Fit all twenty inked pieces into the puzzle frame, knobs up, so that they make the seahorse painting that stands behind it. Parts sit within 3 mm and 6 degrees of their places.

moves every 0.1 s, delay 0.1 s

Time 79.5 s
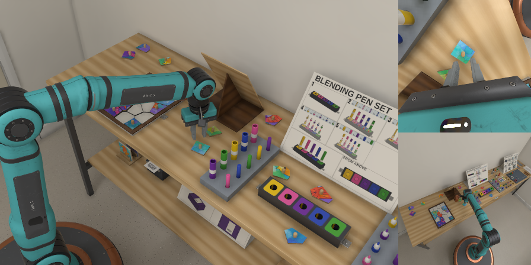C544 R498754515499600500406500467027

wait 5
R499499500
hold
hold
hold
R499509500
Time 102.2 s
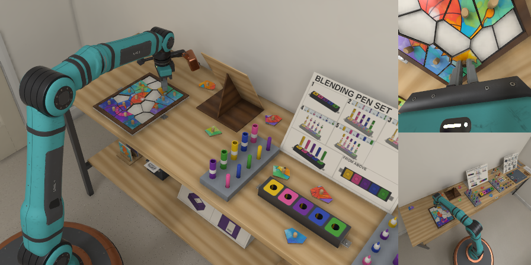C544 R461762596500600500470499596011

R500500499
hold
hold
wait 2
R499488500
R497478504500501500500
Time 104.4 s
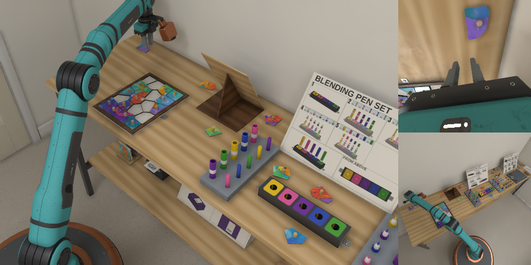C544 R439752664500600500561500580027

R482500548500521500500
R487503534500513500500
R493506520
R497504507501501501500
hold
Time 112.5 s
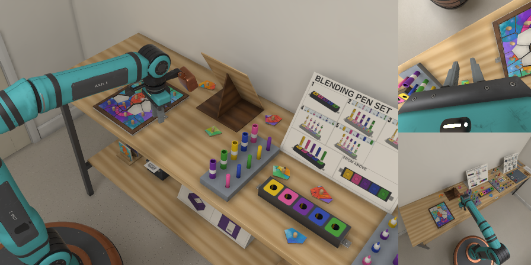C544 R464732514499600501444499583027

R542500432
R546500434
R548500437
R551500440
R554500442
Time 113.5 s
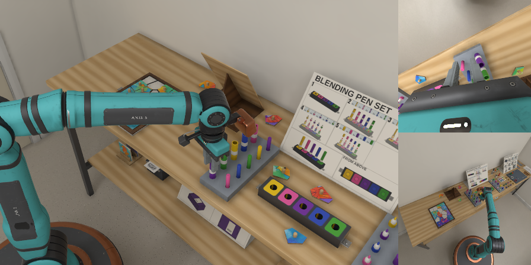C544 R509732460500600501444499583027

R565500454
R567501457
R567501459
R568504460
R567508461
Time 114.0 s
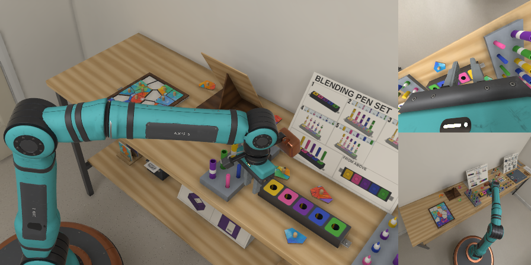C544 R538732440500600500444499583027

R565517463
R561526466
R548538473
R534545481
R517542491500500499500
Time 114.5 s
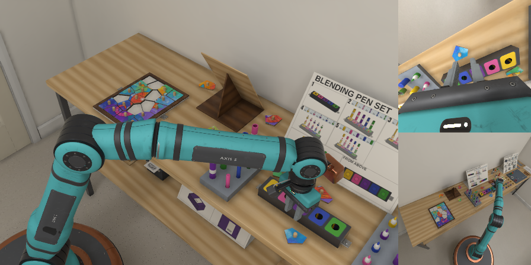C544 R565743425499600500444499583027

R506532497
R500518500
hold
hold
hold
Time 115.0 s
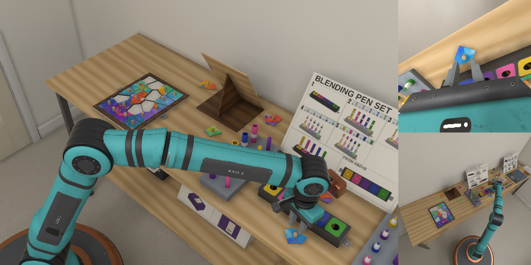C544 R568755423500600500444500583027

hold
hold
hold
R499498502
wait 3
R500508500
R500518500
R500524500
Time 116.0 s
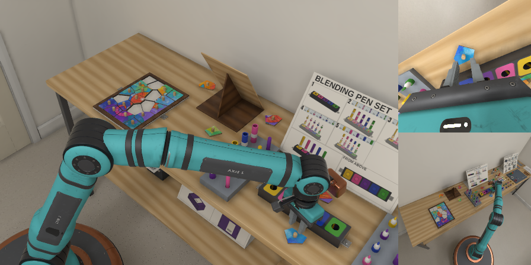C544 R568755423500600500444500583027

R499522500
R499514500
R499509500
hold
hold
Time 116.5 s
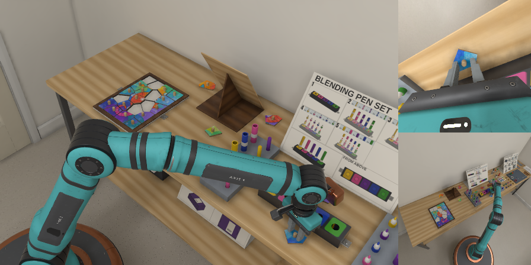C544 R568764423500600500444500583027

hold
R499498501500500500473
hold
hold
hold
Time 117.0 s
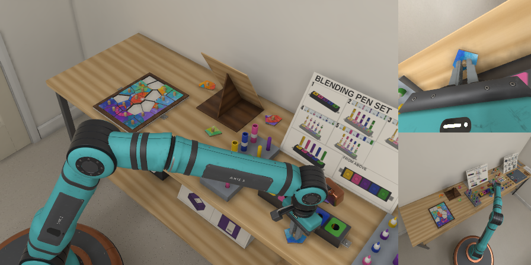C544 R568765423500600500444500583011

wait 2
R498488501
R493477502
R478468506
R459469511500499500500
R442476516500497500500
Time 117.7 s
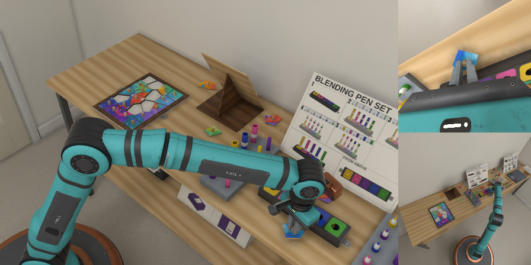C544 R564757424500600500444500583011

R432484520500495500500
R427493522500495500500
R425497524500495500500
R425498525500495500500
R426498527500495501500
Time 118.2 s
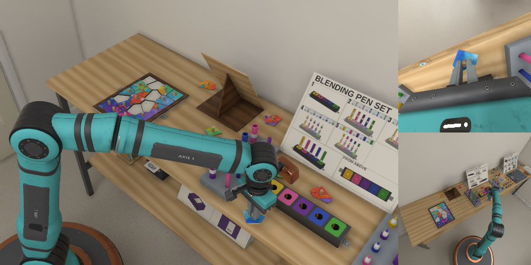C544 R534753433501600500438501579011

R428499530500495501500
R429499533500495501500
R431499536501495500500
R432498539501495500500
R434498542501496500500
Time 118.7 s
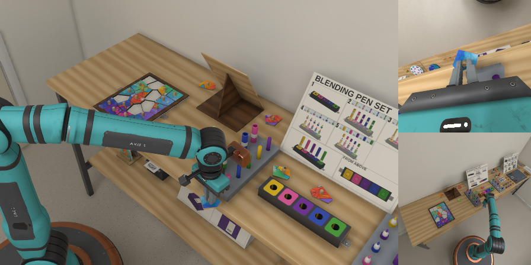C544 R503753448501600500432501573011

R436499544500495501500
R438499547500495501500
R440499550501495501500
R442498553501496500500
R445498555501495500500
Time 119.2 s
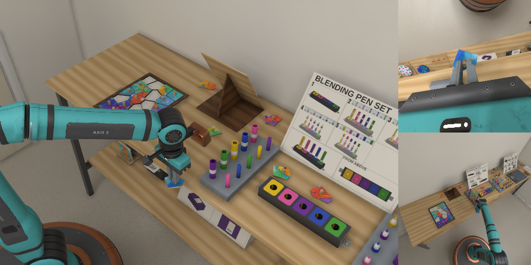C544 R475753469500600499427501568011

R448498558501495500500
R450499560501495501500
R452499562501495501500
R454498564501495501500
R457498566501495501500
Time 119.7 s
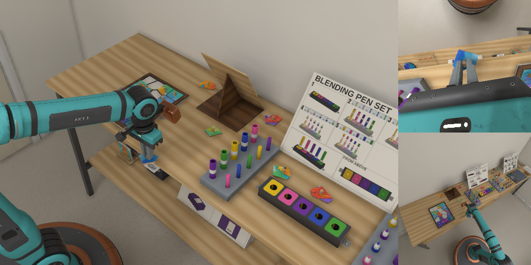C544 R452753495501600499422501562011

R460498568501495501500
R463499569501495501500
R465498571501495501500
R467498572501495501500
R469498573501495500500
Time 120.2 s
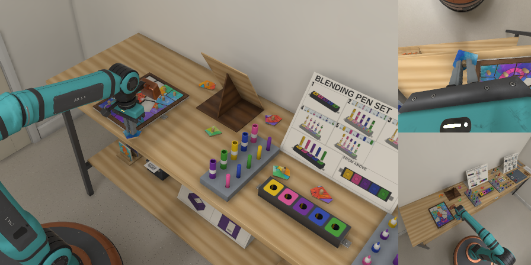C544 R436753525500600499417501556011

R472499574501495500500
R474499575501496500500
R477499576501496501500
R478499576501495501500
R481499574501495501500
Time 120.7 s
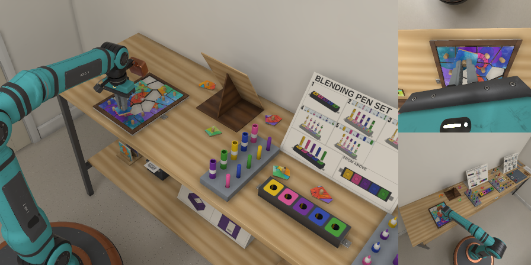C544 R424753558501600500413501549011

R483500570501495500500
R487504557501496500500
R490510542
R495515523
R498516510
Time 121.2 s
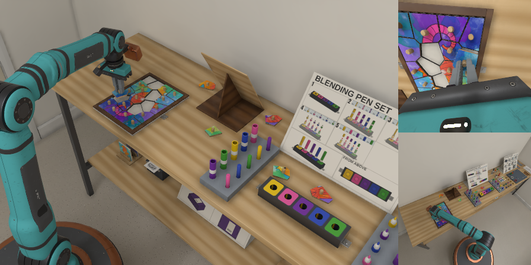C544 R418755584500600500410500544011

R499511502
hold
hold
R500499499
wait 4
R500499498
hold
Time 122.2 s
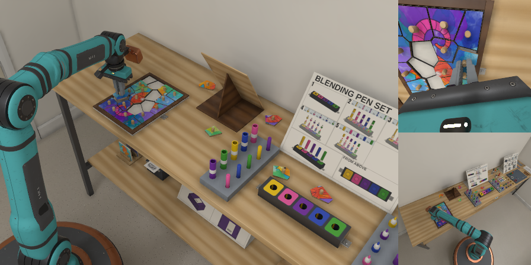C544 R418759585500600500410500544011

hold
R499498498
hold
hold
R500503499
R500507499
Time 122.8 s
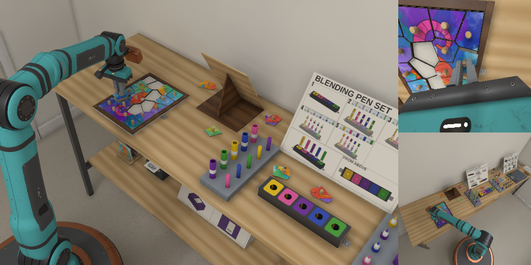C544 R418759585500600500410500544011

R499509499
R499507499
R499503499
R500501499500500500516
hold
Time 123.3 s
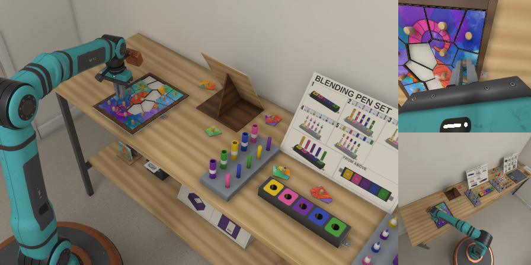C544 R418763585500600500410500544011

hold
hold
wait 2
R500487500
R504477504500499500500
R515470516500495500500
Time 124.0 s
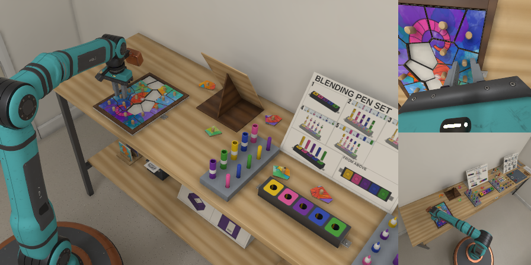C544 R418761585500600500410500544027

R528475528499490500500
R539483540498482501500
R545491545498474501500
R550496544498469501500
R554498539498467500500
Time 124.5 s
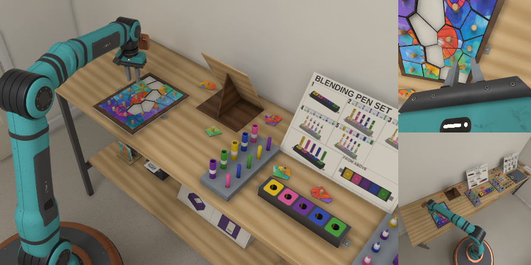C544 R433753600499600498402500521027

R558498531497467499500
R562498524497467499500
R565499516498467499500
R568499510498468499500
R568499503498468498500
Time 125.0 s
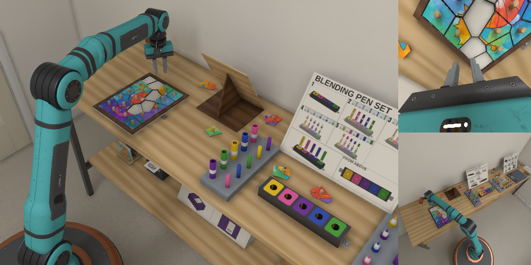C544 R457752611501600494403500474027

R568498499498467498500
R568498494498467498500
R568498490498468498500
R564499488498470497500
R557500487498474498500
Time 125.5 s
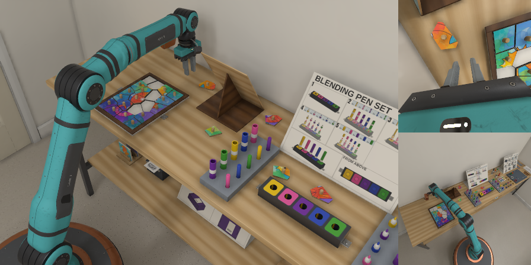C544 R491752610507600493431500427027

R541502489499483498500
R525505493
R510504496
R503501498
hold
